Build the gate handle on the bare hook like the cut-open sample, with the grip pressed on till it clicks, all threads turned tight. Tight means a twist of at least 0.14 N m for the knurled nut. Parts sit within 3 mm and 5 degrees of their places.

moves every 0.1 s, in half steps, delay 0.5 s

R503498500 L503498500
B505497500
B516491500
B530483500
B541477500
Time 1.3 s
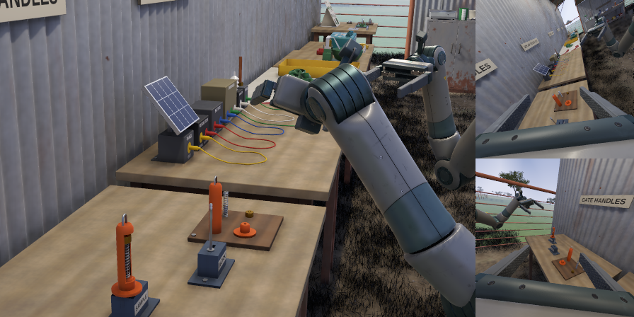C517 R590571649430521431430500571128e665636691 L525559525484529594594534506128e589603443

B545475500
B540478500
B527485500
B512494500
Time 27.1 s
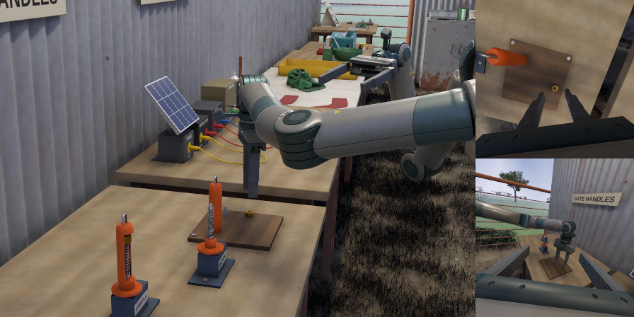C517 R570571666430521431430501571128e644636707 L511637632500600499482501598052e535578551

L501496496
hold
hold
L501498496
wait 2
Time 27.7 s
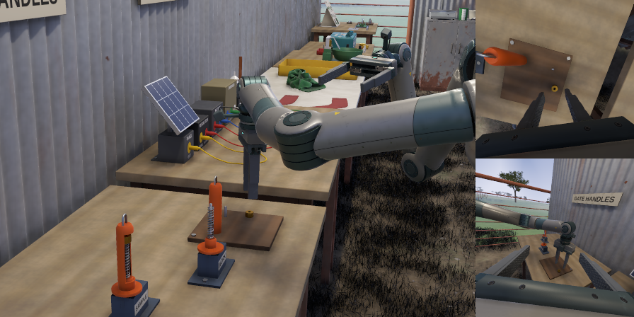C517 R570571666430521431430501571128e644636707 L511637632500600500482500598052e535579551

hold
L502508497501500498488
L502520497
L502542497
L501556498
L501560498
L501554498
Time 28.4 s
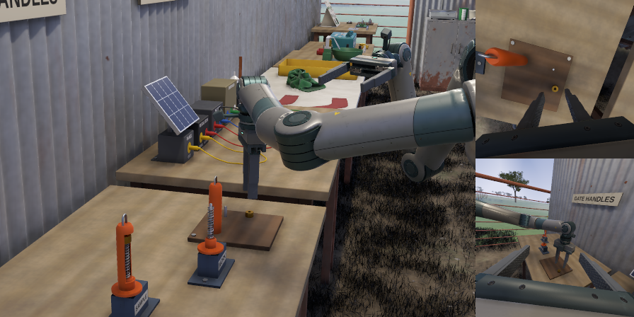C517 R570571666430521431430501571128e644636707 L511637631500600500482500598051e535579550

L501542498
L502532497
hold
hold
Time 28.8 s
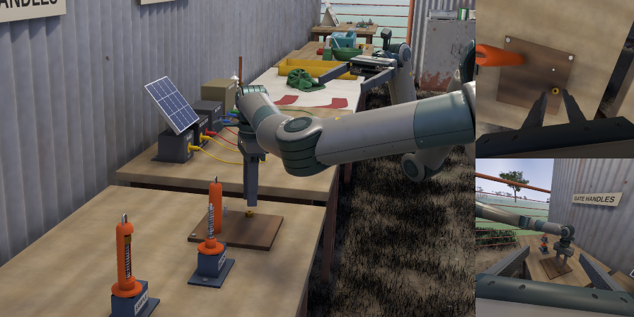C517 R570571666430521431430501571128e644636707 L511644631501600500482500598040e536582550

L501502498
hold
hold
hold
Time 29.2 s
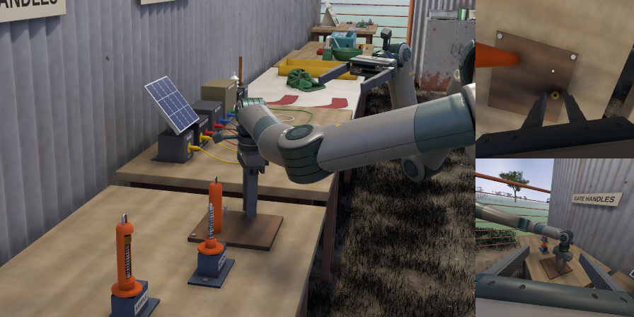C517 R570571666430521431430501571128e644636707 L511652631501600500482500598040e537586550

hold
L501496498500500500475
hold
hold
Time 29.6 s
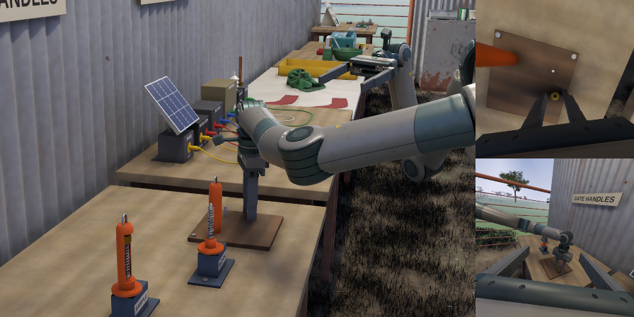C517 R570571666430521431430501571128e644636707 L511652631501600500482500598040e538586550

L502498497500500500492
L502496497
L502486497
L501472496500498500500
L497446485502494501500
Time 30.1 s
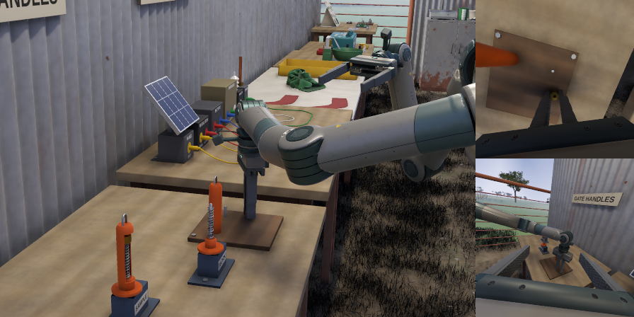C517 R570571666430521431430501571128e644636707 L511652631501600500482500598020e538586550

L493426470500488500500
L485410443500478500500
L479406419500470500500
L474408402500464500500e475456418
L473414394500460500500e475446411
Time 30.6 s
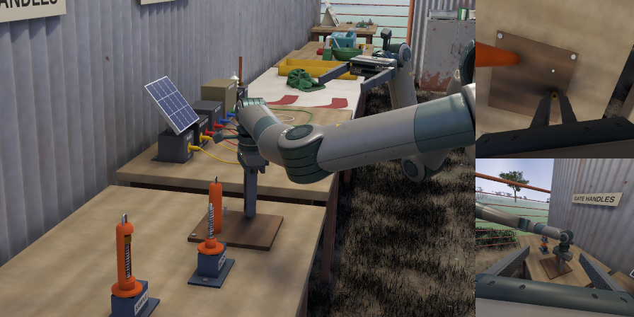C517 R570571666430521431430501571128e644636707 L511649631500600500481500598020e537585550

L471422387498458499500e479436403
L471432384498456499500e483432401
L469442380498454499500e492448395
L469450380501452498500e498464400
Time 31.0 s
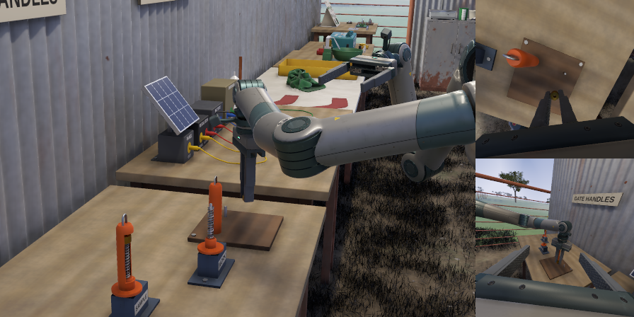C517 R570571666431521431430501571128e644636707 L508636622500600500470500595020e534580543

L468454377500452500500e503462401
L468456377500454500500e506454404
L468456377498454499500e512454403
L469458380498454499500
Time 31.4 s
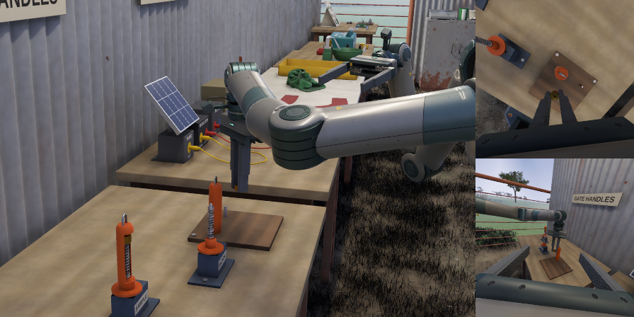C517 R570571666430521431430501571128e644636707 L503624604500600500448500585020e530571527

L469456380500454500500
L469458380500454500500
L471464387500456500500
L474476399500462500500
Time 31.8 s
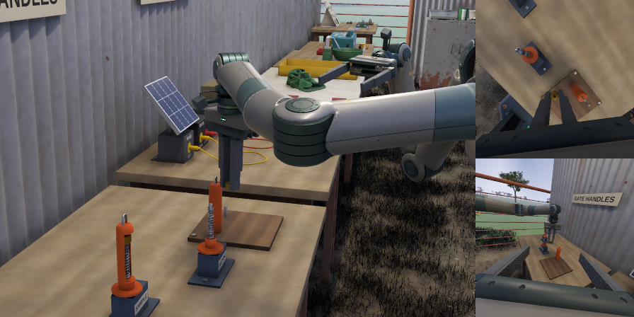C517 R570571666430521431430501571128e644636707 L497617585500600500427500569020e530564509

L482496428500472500500
L490512457
L496516482
hold
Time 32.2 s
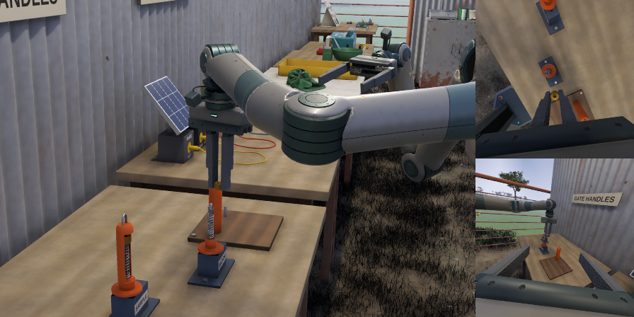C517 R570571666431521431430501571128e644636707 L492610566500600500412500547020e533558494

hold
hold
hold
hold
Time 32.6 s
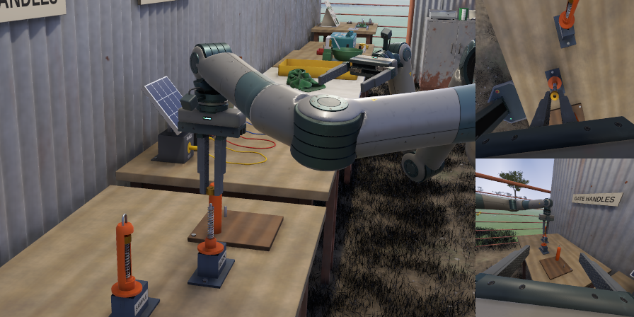C517 R570571666430521431430501571128e644636707 L489610554500600501406500533020e536558485

L503498500
L503498502
hold
hold
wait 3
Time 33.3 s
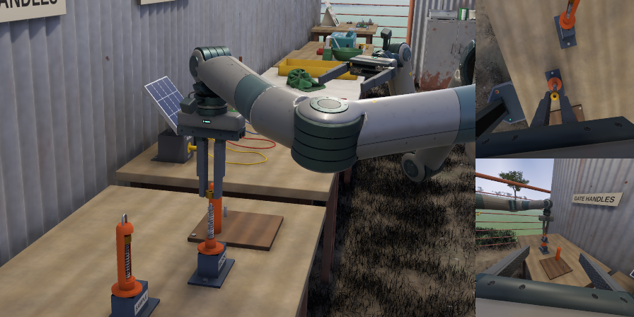C517 R570571666430521431430501571128e644636707 L489611554500600500406500533020e536558485

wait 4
L503506500
L503514500
L503520500
L501520498
L502518497
L502516497500506500500
L501510498500544500500
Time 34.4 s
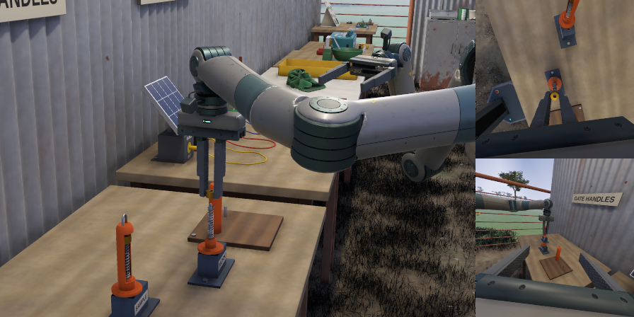C517 R570571666430521431430501571128e644636707 L489611555500600500406500533020e536559485

L501504498500586500500
L503504500500622500500
L501504498500636500500
L501504498500642500500
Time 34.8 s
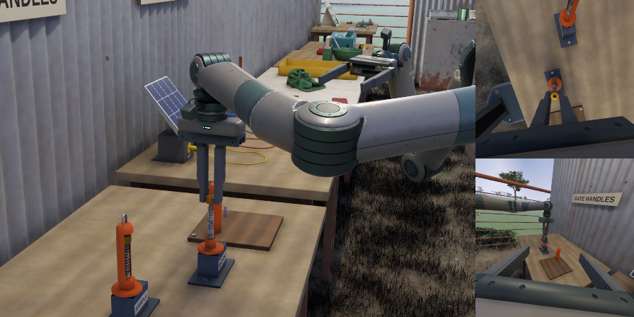C517 R570571666430521431430501571128e644636707 L489614555500600500406500533020e537560485

L501504498500642500500
L501504498500644500500
L501504498502644501500
L501504498502644501500
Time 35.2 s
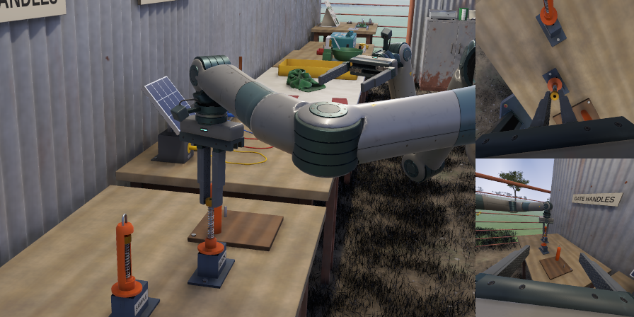C517 R570571666430521431430501571128e644636707 L489615555500600500424500565020e537560485

L501504498502642501500
L503504500500642500500
L503504500500642500500
L502504501500644500500
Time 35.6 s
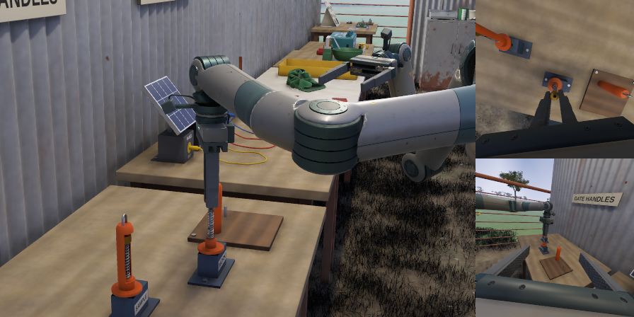C517 R570571666430521431430501571128e644636707 L489615554501600500502500600020e536559485

L503504500500644500500
L501504498501644498500
L501504498501644498500e499492502
L501504498501644498500
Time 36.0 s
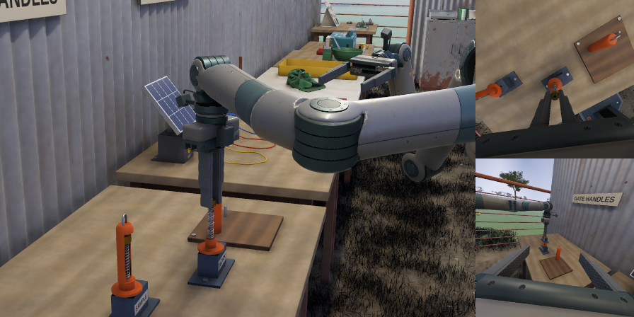C517 R570571666430521431430501571128e644636707 L489615554500600500566500575020e536559485

L503504500500644500500
L503504500500642500500
L503504500500642500500
L503504500501642498500
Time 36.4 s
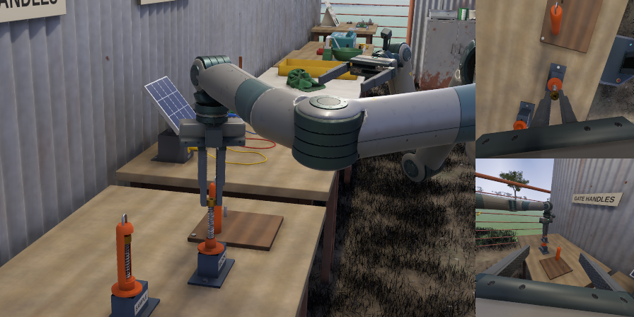C517 R570571666430521431430501571128e644636707 L489615554500600499600500505020e536558485

L503504500501644498500
L503504500501644498500
L503504500500644500500
L503504500500644500500
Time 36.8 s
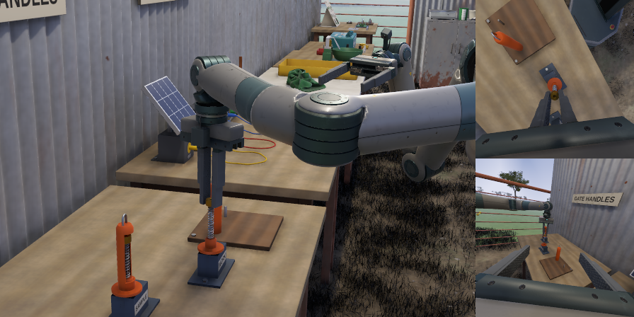C517 R570571666430521431430501571128e644636707 L489615554500600499573500432020e536556485

L503504500500636500500
L503504500500600500500
hold
hold
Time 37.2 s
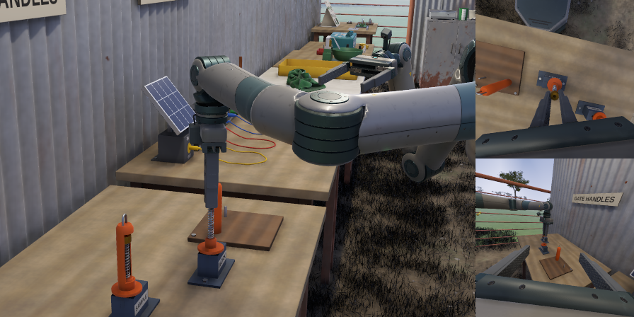C517 R570571666430521431430501571128e644636707 L489615555500600500503500400020e536556485

hold
hold
hold
L501504498501456498510
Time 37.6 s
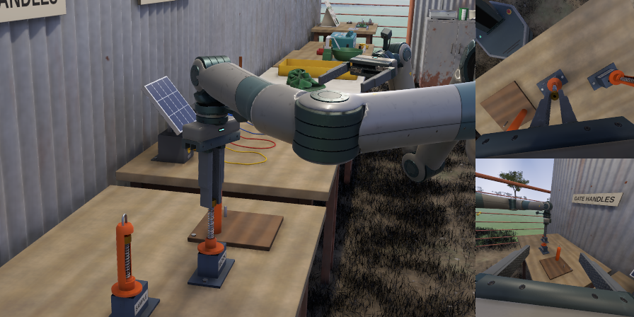C517 R570571666430521431430501571128e644636707 L489615555500600500435499424020e537556485

L501502498501410498509
L501502498500372500500
L503496500500358500500
L504496498500354500500e500496500
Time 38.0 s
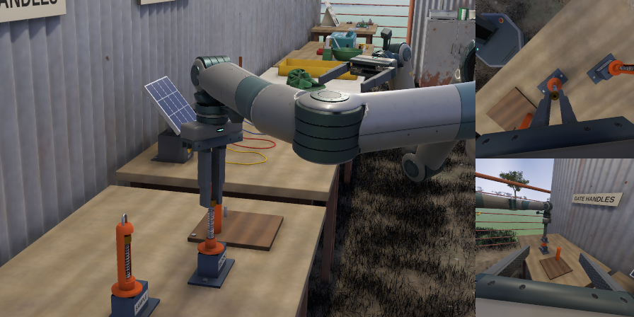C517 R570571666430521431430501571128e644636707 L489615555499600500428499431020e537555485

L503496500502352501500
L501498498500352500500
L503498500500354500500
L503498500500354500500
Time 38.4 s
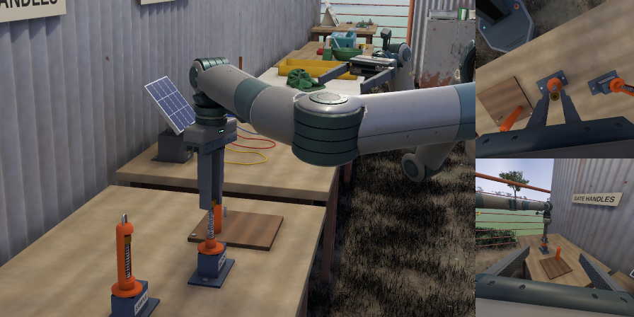C517 R570571666430521431430501571128e644636707 L488616555500600500458500409029e536556485

L503498500500354500500
L501498498500354500500
L501498498500354500500
L501498498499354502500
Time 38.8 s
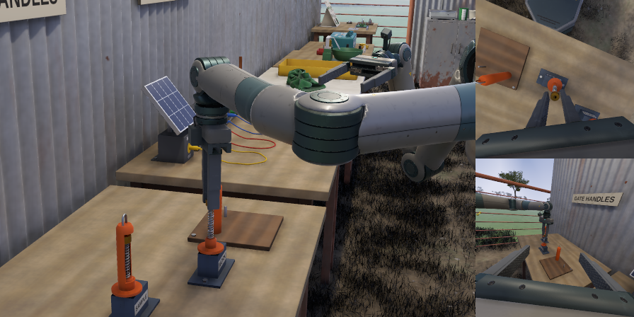C517 R570571666430521431430501571128e644636708 L489616555500600500548500412029e536556485

L503498500499352502500
L503498500499352502500
L503498500502352501500
L501498498502354501500
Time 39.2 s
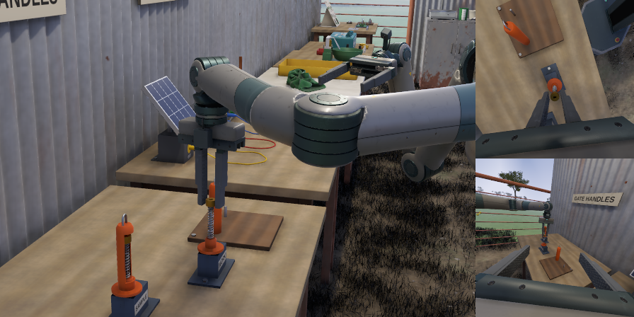C517 R570571666430521431430501571128e644636708 L489616555500600500594500465029e536557485

L501498498500354500500
L501498498500354500500
L503498500500354500500
L503498500500354500500
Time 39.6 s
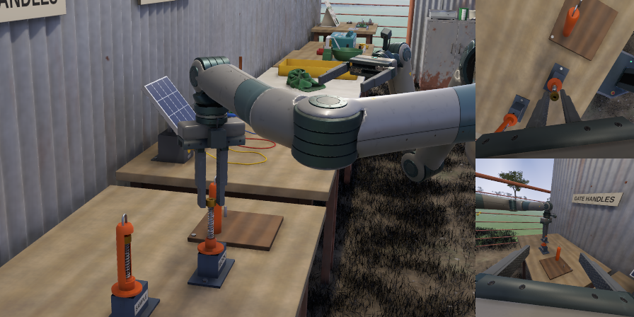C517 R570571666430521431430501571128e644636708 L489616555500600499584500554029e536558485

L503498500500354500500
L501498498500352500500
L501498498500352500500e498504506
L501498498500352500500
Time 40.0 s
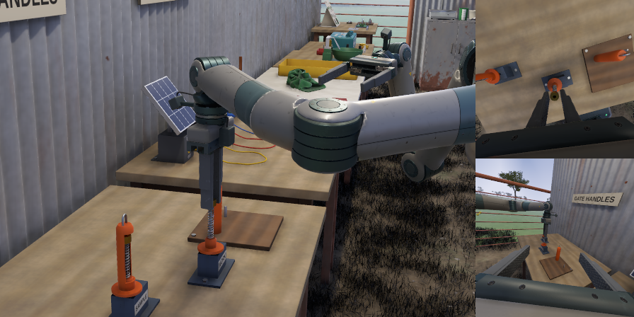C517 R570571666430521431430501571128e644636708 L489616555500600500528500596029e536559485

L503498500500354500500
L504498498500354500500
L503498500500360500500
L501496498500392500500
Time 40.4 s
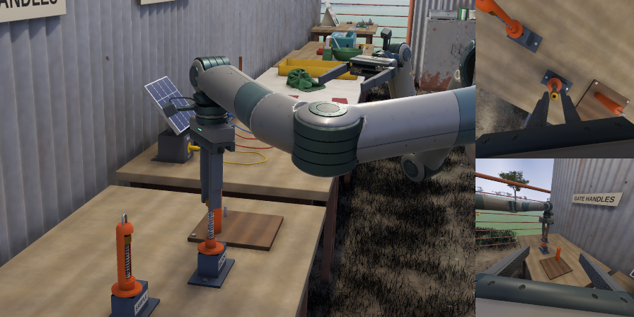C517 R570571666430521431430501571128e644636708 L489615555500600500440500580029e537561485

L501498498500436500483
L501498498500510500500
L503500500500576500500
L503500500500622500500
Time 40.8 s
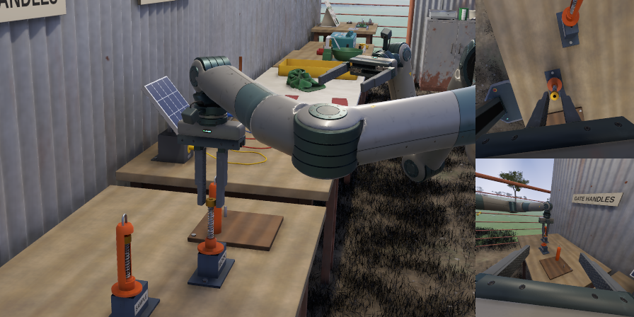C517 R570571666430521431430501571128e645636707 L489615555500600500402500520029e537561485

L503500500500642500500
L501500498500648500490
L501500498500650500500
L501500498500650500500
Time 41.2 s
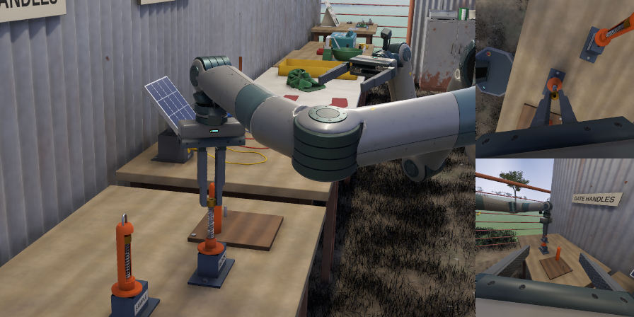C517 R570571666430521431430501571128e645636707 L489615555500600500403500476020e537562485

L501500498500648500500
L501500498502648501500
L501500498502648501500e500486497
L501500498502650501500
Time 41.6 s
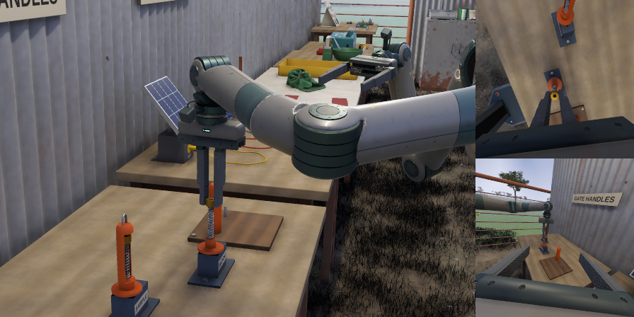C517 R570571666430521431430501571128e645636707 L489615555500600500411500546020e537561486

L501500498502650501500
L500500500502650501500
L502500501502648501500
L502500501502648501500
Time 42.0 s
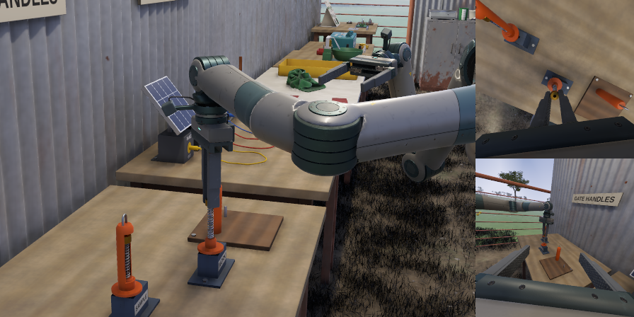C517 R570571666430521431430501571128e645636707 L489615555501600500475501597020e536560486

L502500501502648501500
L502500501501650498500
L503500500501650498500
L503500500501650498500
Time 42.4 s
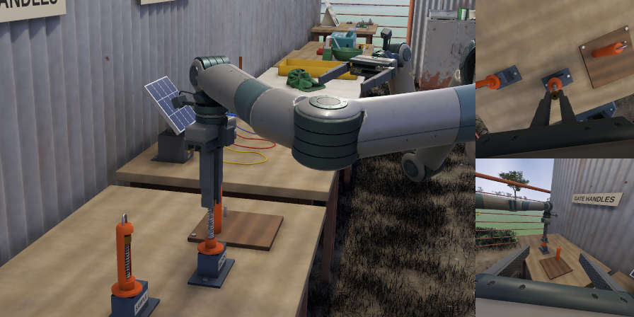C517 R570571666430521431430501571128e644636708 L489615554501600499555500583020e536558485

L503500500501648498500
L503500500501648498500
L503500500501648498500
L503500500501650498500
